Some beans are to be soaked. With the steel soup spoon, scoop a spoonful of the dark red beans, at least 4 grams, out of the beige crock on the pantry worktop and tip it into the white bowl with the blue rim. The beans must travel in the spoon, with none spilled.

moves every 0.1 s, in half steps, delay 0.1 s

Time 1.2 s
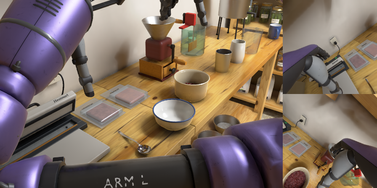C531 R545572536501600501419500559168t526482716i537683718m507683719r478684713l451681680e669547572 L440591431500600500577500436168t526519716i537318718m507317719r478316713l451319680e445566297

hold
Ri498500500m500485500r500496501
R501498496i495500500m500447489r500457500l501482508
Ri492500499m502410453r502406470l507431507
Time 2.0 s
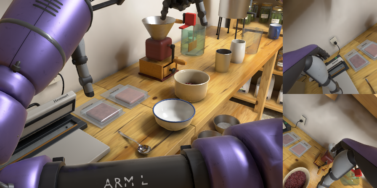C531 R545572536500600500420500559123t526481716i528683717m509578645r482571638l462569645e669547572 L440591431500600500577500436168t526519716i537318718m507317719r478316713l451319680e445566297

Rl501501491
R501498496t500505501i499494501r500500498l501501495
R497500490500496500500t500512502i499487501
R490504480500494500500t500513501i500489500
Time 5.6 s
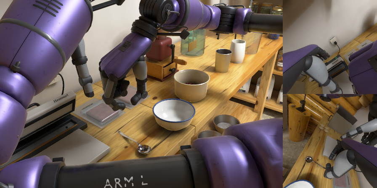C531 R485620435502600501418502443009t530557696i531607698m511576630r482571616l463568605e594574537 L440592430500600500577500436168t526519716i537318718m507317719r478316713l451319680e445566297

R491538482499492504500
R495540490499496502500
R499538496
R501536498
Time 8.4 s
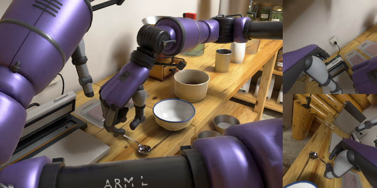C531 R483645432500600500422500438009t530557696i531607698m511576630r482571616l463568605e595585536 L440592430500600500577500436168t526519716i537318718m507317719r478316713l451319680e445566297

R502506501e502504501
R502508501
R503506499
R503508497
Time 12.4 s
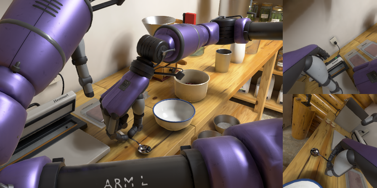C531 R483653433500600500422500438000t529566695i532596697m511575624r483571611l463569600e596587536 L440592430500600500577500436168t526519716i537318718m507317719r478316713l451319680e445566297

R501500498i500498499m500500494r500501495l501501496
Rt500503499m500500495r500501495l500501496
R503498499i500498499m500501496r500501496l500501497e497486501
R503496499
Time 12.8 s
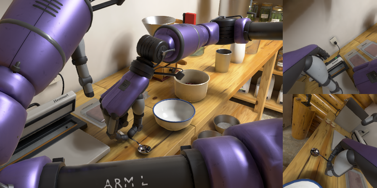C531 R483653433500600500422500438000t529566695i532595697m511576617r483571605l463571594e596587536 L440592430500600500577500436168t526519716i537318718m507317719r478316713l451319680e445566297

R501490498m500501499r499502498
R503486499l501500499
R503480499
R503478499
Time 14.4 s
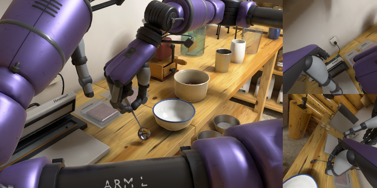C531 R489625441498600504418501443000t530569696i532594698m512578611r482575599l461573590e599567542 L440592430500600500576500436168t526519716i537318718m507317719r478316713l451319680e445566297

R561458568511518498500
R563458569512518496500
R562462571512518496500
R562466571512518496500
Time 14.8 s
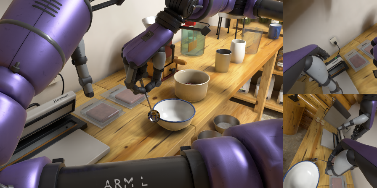C531 R502616456497599511410502456000t530569696i532594699m512578610r482575599l461573590e613558552 L440592430500600500576500436168t526519716i537318718m507317719r478316713l451319680e445566297

R563470573515518495500
R563474573515518495500
R565478574514520496500
R565480574514520496500
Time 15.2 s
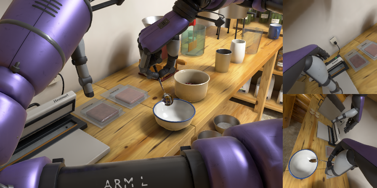C531 R515609473498598519405504470000t530569696i532594699m512578610r482575599l461573590e627551559 L440592430500600500576500436168t526519716i537318718m507317719r478316713l451319680e445566297

R565480576515520495500
R565480574515520495500
R565480574515520495500
R565478576515520495500
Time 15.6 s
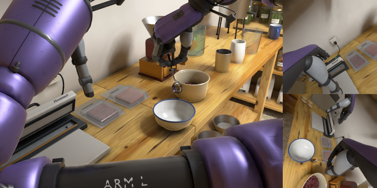C531 R529605490500596528401504485000t530569696i532594699m512578610r482575599l461573590e641546565 L440592430500600500576500436168t526519716i537318718m507317719r478316713l451319680e445566297

R565478576515520495500
R563480573514520496500e550484509
R562482572514522496500
R560484570514522496500
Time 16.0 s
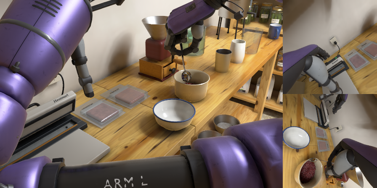C531 R543601508504593536400504501000t530569696i532594699m512578610r482575599l461573590e656542569 L440592430500600500576500436168t526519716i537318718m507317719r478316713l451319680e445566297

R555496562517524495500
R545508552520528497500
R537514540520528497500
R530518534520528497500
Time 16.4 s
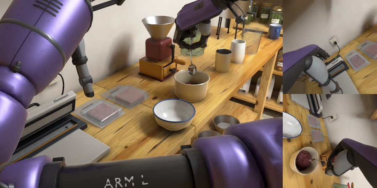C531 R554601522510589544402501520000t530569695i532594699m512578610r482575599l461573590e665540570 L440592430500600500577500436168t526519716i537318718m507317719r478316713l451319680e445566297

R523518525518524496500i501494497r500501499e458494494
R516514516514516496500e465484490
R508504507508508496500e477488492
R504498499e488500498
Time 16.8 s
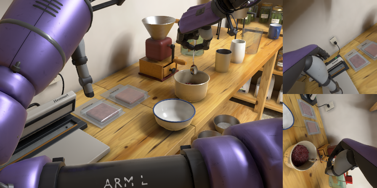C531 R559604528517585551406498534000t530569695i532594699m512578610r482575598l461573589e661537569 L440592430500600500577500436168t526519716i537318718m507317719r478316713l451319680e445566297

Re490506499
R503500499503500499500
hold
hold
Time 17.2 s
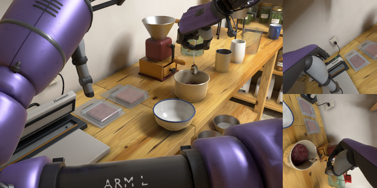C531 R559604528518584552406499535000t530569695i532594699m512578610r482575598l461573589e660535568 L440592430500600500577500436168t526519716i537318718m507317719r478316713l451319680e445566297

R496496494496500501500
R487494489490500503500
R476492483483500507500
R466490475475502510500
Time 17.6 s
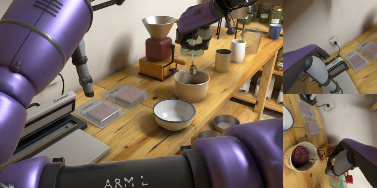C531 R557604526517586547406499535000t530569695i532594699m512578610r482575598l461573589e660536568 L440592430500600500577500436168t526519716i537318718m507317719r478316713l451319680e445566297

R461488473471502511500
R455488471468500514500
R453494471467500516500
R454502469467502516500
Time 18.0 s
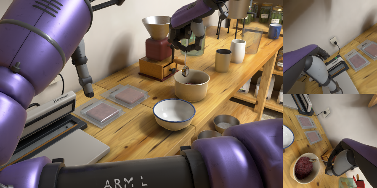C531 R547602519511596527407501536000t530569695i532594699m512578610r482575598l461573589e661539569 L440592430500600500577500436168t526519716i537318718m507317719r478316713l451319680e445566297

R451514466467502516500
R446528462467502516500
R444540459468502518500
R445546457468502518500
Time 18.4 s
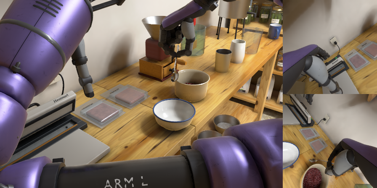C531 R536606511504600506407502537000t530569695i532594699m512578610r482575598l461573589e660548571 L440592430500600500577500436168t526519716i537318718m507317719r478316713l451319680e445566297

R447550458469500517500
R446552460471502515500e492572504
R452554462480502514500e484562498
R457556466488502511500
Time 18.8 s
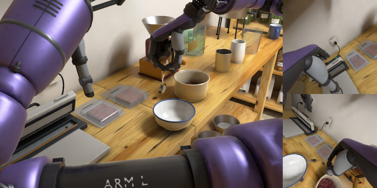C531 R522618499496598481407503537000t530569695i532594699m512578610r482575598l461573589e657560571 L440592430500600500577500436168t526519716i537318718m507317719r478316713l451319680e445566297

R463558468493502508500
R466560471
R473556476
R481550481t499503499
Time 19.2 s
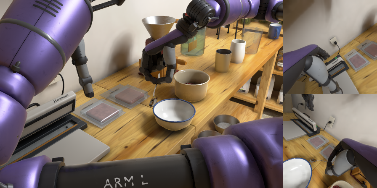C531 R514629493493597477407502537000t530569695i532594699m512578610r482575598l461573589e651569570 L440592430500600500577500436168t526519716i537318718m507317719r478316713l451319680e445566297

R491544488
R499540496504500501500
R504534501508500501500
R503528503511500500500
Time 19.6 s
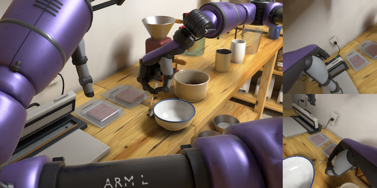C531 R511641491493597479407501537000t529569696i532594698m512578610r482575598l461573589e647575568 L440592430500600500577500436168t526519716i537318718m507317719r478316713l451319680e445566297

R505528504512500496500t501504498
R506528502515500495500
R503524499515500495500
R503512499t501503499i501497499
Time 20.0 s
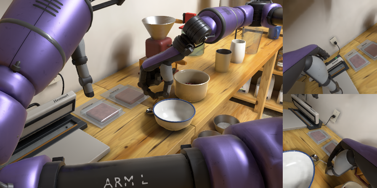C531 R511647493495599487407500537000t529570695i532592697m512578610r482575598l461573589e644576567 L440592430500600500577500436168t526519716i537318718m507317719r478316713l451319680e445566297

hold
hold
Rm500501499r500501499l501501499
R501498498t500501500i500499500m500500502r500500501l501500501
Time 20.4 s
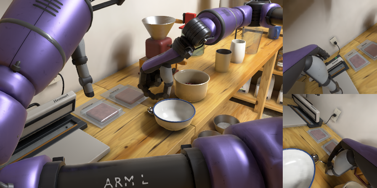C531 R512648493496599490407500537000t530570695i533592698m512578610r482575598l461573589e641576566 L440592430500600500577500436168t526519716i537318718m507317719r478316713l451319680e445566297

R501500498504500499500t500499500i499502500m500499503r500499503l500499503
R501500496510500497500t500493500i499508500m500495507r501497507l501497505 L503498499
R500500494512500496500t500488502i498513500m499499515r501496512l502495509
R500498494513502494500t500489500i498513500m500499510r500498507l500498507
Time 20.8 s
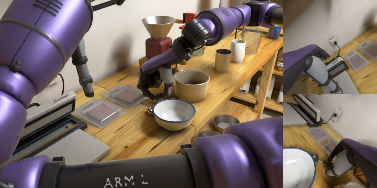C531 R512649493498600494407500537000t529565695i532598698m512575616r483573604l462571594e639575566 L440592430500600500577500436168t526519716i537318718m507317719r478316713l451319680e445566297

R502500494510502495500m500500505r500499504l500499504
Rm500500504r500500504l500500503
Rt500499500l501500503
Rm500500504r499500504l501500503
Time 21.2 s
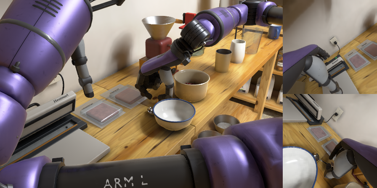C531 R512649493500600500408500538009t529556695i530609698m511575626r483571612l462568601e634573564 L440592430500600500577500436168t526519716i537318718m507317719r478316713l451319680e445566297

Ri500499500m500501503r499499503l501500503
Rl501500502
Rr500500501
hold
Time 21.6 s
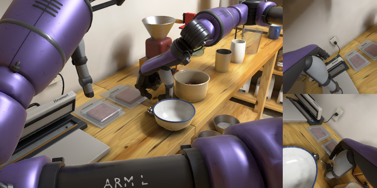C531 R512649493500600500408500538010t529556695i530609698m511576629r482570616l463568604e634573564 L440592430500600500577500436168t526519716i537318718m507317719r478316713l451319680e445566297

hold
R504498499
R506498502500498500500
R511498504
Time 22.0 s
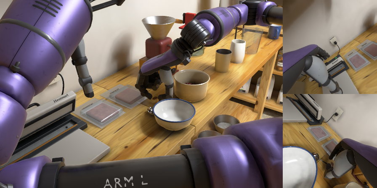C531 R512649493500600500407500538010t529556695i530608698m511576629r483570616l463569604e634573564 L440592430500600500577500436168t526519716i537318718m507317719r478316713l451319680e445566297

R515498505500498500500
R517500506
R516500508500498500500
R513504507
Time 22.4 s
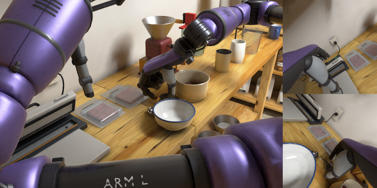C531 R515649495500600500407500537010t529556695i530608698m511576629r483570616l463569604e638573565 L440592430500600500577500436168t526519716i537318718m507317719r478316713l451319680e445566297

R508506503
R504510499
R503510499
R501508498
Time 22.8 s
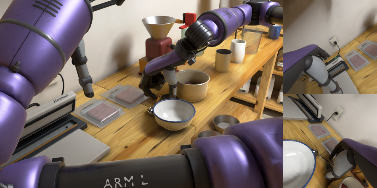C531 R516651496500600500407500536010t529556695i530608698m511576629r483570616l463569604e640574566 L440592430500600500577500436168t526519716i537318718m507317719r478316713l451319680e445566297

R501504498
R503502497
hold
hold
